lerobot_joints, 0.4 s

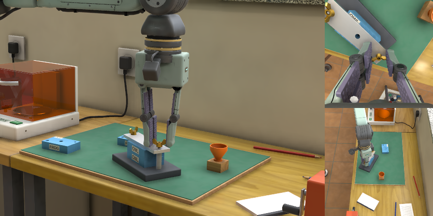R joints -48 99 87 113 81 90 80, 670 -75 85, 0 0 -100, 56 -83 0, 23. Torso joints 516. Camera 52 -766 346, 65 72 -22, 75 -66 3
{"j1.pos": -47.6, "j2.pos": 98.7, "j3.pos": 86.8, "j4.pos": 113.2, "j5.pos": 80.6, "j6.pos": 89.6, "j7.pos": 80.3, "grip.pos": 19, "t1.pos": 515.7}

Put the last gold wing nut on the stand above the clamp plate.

{"j1.pos": -46.5, "j2.pos": 96.0, "j3.pos": 85.3, "j4.pos": 112.9, "j5.pos": 82.6, "j6.pos": 92.1, "j7.pos": 134.3, "grip.pos": 28, "t1.pos": 515.6}
